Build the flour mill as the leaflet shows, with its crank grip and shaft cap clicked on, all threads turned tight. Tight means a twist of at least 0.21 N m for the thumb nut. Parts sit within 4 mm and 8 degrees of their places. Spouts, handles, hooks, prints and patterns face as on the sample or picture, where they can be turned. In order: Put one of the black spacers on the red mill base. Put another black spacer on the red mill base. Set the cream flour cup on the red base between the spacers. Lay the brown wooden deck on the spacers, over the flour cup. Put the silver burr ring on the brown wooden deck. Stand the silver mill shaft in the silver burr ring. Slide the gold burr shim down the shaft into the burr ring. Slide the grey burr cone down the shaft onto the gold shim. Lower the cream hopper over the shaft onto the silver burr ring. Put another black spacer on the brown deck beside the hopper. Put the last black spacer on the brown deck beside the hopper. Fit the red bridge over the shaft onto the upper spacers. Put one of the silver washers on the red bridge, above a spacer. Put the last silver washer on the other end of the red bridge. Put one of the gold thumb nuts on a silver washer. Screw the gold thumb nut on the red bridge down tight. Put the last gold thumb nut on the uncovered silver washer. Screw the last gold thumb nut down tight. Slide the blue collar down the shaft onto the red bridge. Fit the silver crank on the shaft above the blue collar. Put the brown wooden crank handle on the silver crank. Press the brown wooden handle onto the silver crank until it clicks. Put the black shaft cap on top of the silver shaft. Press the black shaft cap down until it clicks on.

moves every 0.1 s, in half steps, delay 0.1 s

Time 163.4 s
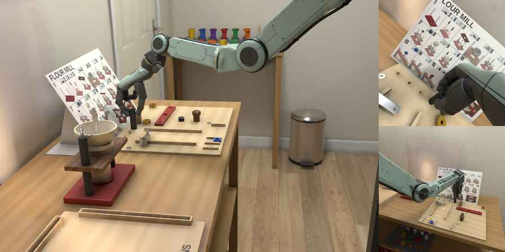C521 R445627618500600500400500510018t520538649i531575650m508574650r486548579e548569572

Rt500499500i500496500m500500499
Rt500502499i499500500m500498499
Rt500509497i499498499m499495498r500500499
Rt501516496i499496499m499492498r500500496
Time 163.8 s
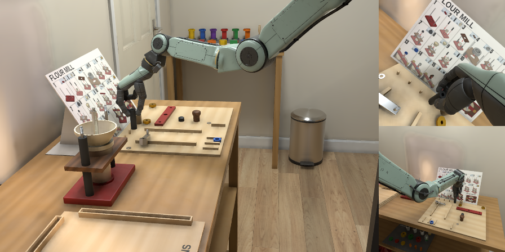C521 R445627618500600500400500510016t520537649i531572650m508572650r486548579e548569572

Rt501515496i500494498
Rm500493497r500500496
Rt500512496i499493497m500492496r500500497
Rt499512496i499494498r500501497
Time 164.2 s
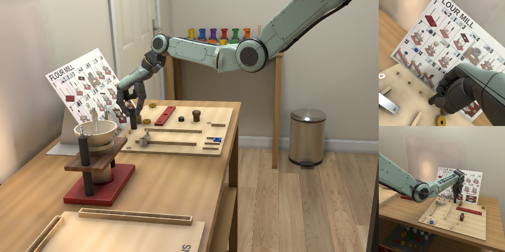C521 R445627618500600500400500510011t521541648i531572650m508571650r486548575e548569572

Rm500493497r500501497
R500496500
R500484500r500501497
R500468498
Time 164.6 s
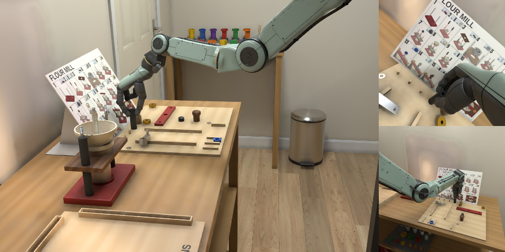C521 R445627618500600500400500510011t521541648i531571649m508571650r486549571e548569572

R500442494
R499420482r500501498
R497420456500502500500t499514496
R496436430t499515495i498493498m499492496r500501499
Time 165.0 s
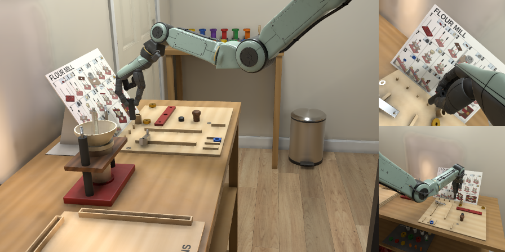C521 R445615616500600500400500510011t521541648i531571649m508571650r486551569e547569572

R493446414500502500500t499517495m499491496
R492450408t499518494i498492497
R494454408500502498500m500491496
R492452410498502498500t499517494
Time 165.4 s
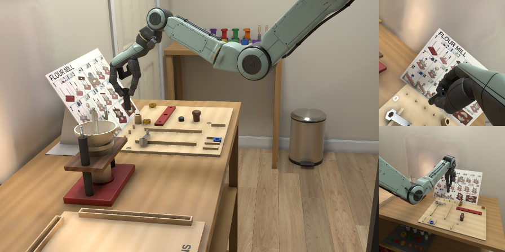C521 R444602599499600501401499511011t521541648i530572650m507570650r486551568e547573563

R492452408498502498500
R492454408500502498500
R492454408500502498500
R494452410498502500500
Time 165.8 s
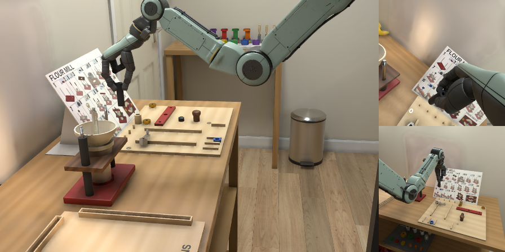C521 R442591578500600500401500513011t520541648i530571649m508571650r486551568e545574554

R494452410498502500500
R495452412500502498500
R492452410500502498500
R492454410498502500500
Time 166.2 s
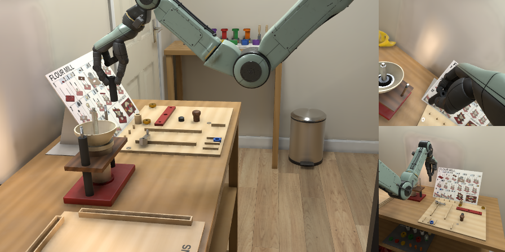C521 R441581559500600500401500515011t520541648i530571649m508571650r486551568e541573545

R493458412498502500500
R495468422500502500500t498517494
R497492448
R499516478
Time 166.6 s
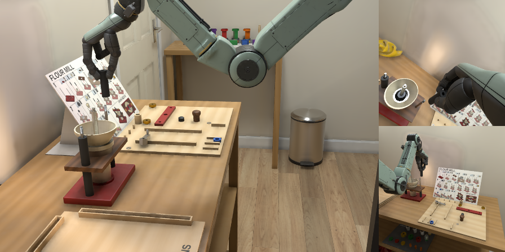C521 R440572539500600500401500517011t520541648i530571649m508571650r486551568e536570536

R500518496
hold
hold
hold
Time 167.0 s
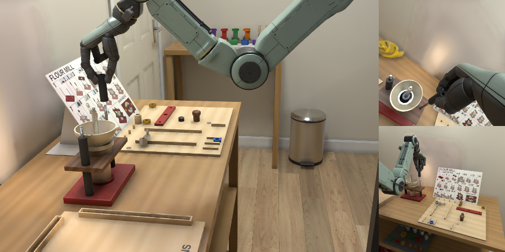C521 R439574536500600500401500517011t520541648i530571649m508571650r486551568e537571534

hold
R500500500
hold
hold
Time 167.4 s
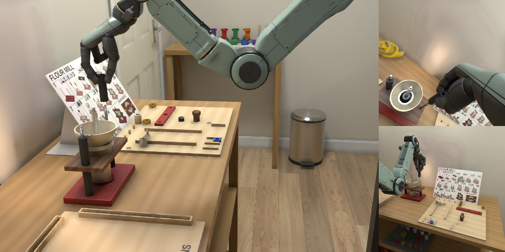C521 R439574536500600500401500517011t520541648i530571649m508571650r486551568e537571534

R502508500502500502500
R504514500504500504500
R504514500
R502508500502500502500
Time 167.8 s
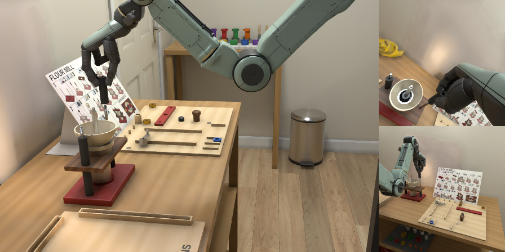C521 R440576536498600502401498517011t520541648i530571649m508571650r486551568e539572534

R500508500
R500510500t498516494
R500508500
R500506500
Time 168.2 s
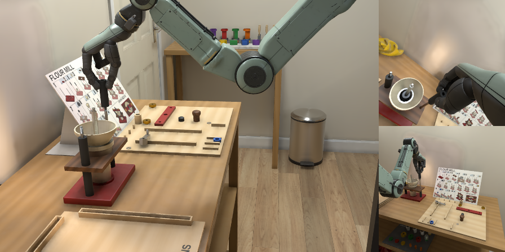C521 R440579536498600502402498517011t520541648i530571649m508571650r486551568e540573533

hold
hold
hold
R500514502
R500532502
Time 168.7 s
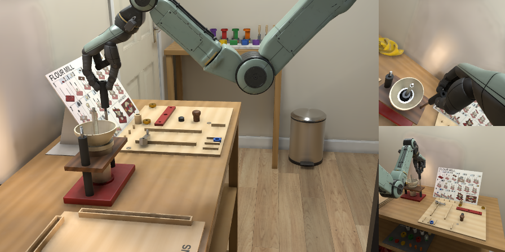C521 R440579536498600502402498517011t519541648i530571649m508571650r486551568e540574533

R502550500
R500560500
R500566500
R500562500
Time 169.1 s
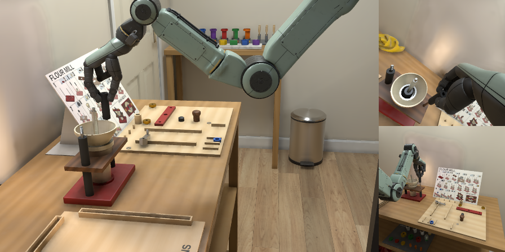C521 R440589537498600502401498517011t519541648i530571649m508571650r486551568e545577533

R502550500
R500534500
R500524500
R500518500
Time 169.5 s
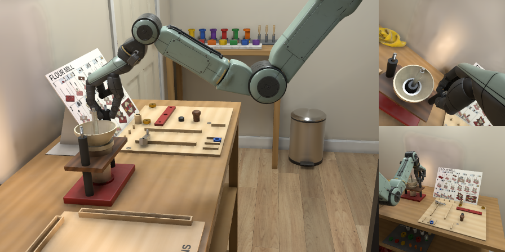C521 R440601537498600502401498517011t519541648i530571649m508571650r486551568e549581533

hold
hold
hold
R502500500
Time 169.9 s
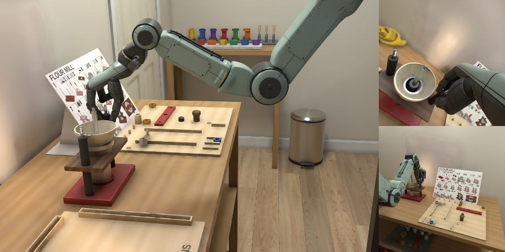C521 R440603537498600502402498517011t519541648i530571649m508571650r486551568e550581533

Rt498513496i499494498m500493497
Rt499504499i500498499m500497499
R500502500t500499500i500501500m500501500
hold
Ri500501500m500501500
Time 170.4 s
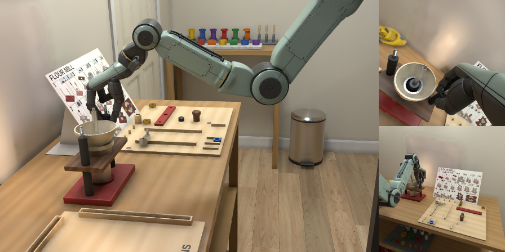C521 R440603536498600502402497517014t519539648i531572649m508572650r486551568e550581533

Rt500499500i500501500m500501500
Rt500497500i500503500m500503500
Rt500492500i500508500m500509499r500499503
Rt500492500i500510500m500511499r500498507
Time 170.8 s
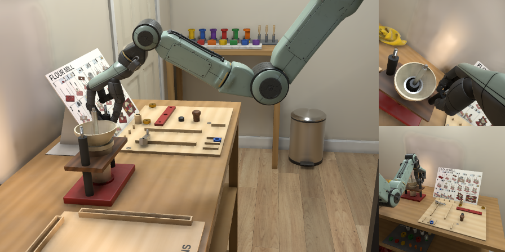C521 R440603536498600502402498517019t519537648i531575649m508575650r486551568e550581533

Ri500506500m500507500r500497508
Ri500502501r500498507
R500496500r500499505
R500484500
